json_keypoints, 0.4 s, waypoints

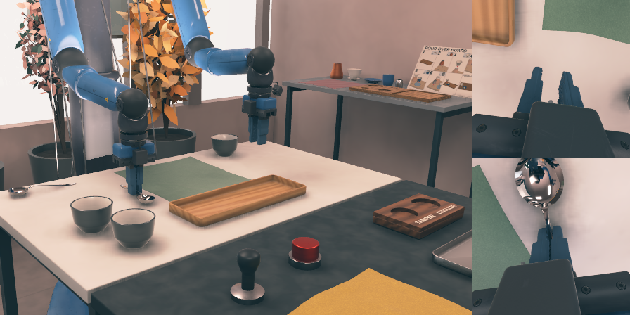R 497 -192 856, 0 0 -100, -9 -100 0, 6. L 565 171 952, 0 0 -100, -100 1 0, 24. Base. Camera 1643 -837 1316, -73 63 -27, 65 76 2
{"right": {"points": [497.2, -191.8, 976.3, 498.0, -179.2, 856.3, 495.7, -205.3, 856.4]}, "left": {"points": [565.0, 171.4, 1071.7, 542.4, 171.4, 951.7, 586.9, 171.1, 951.6]}, "base": [0.0, 0.0, 0.000]}

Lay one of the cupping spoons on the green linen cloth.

{"right": {"points": [494.8, -173.8, 1020.6, 496.8, -164.4, 900.5, 492.3, -183.9, 900.6]}}
